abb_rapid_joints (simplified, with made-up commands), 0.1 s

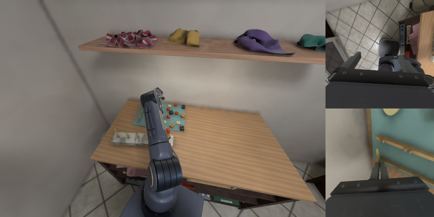R joints 45 58 -37 47 66 42 51, 493 -769 888, 58 -24 -78, -38 77 -52, 5. L joints -12 3 6 77 -20 105 13, 371 245 1285, 0 0 -100, 0 -100 0, 110. Torso joints 557. Base. Head -64 43. Camera 9 -76 1576, 32 -65 -69, -90 -44 0
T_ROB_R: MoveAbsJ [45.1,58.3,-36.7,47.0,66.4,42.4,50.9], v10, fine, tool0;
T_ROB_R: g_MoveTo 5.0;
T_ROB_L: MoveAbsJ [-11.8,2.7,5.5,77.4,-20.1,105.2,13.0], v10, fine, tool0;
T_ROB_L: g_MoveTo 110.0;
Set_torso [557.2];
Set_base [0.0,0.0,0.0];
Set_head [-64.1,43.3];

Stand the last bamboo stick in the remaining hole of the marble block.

T_ROB_R: MoveAbsJ [38.7,54.4,-42.8,53.7,61.2,45.8,49.4], v300, fine, tool0;
T_ROB_R: g_MoveTo 0.0;
T_ROB_L: MoveAbsJ [-11.8,2.7,5.5,77.6,-20.0,105.0,13.0], v10, fine, tool0;
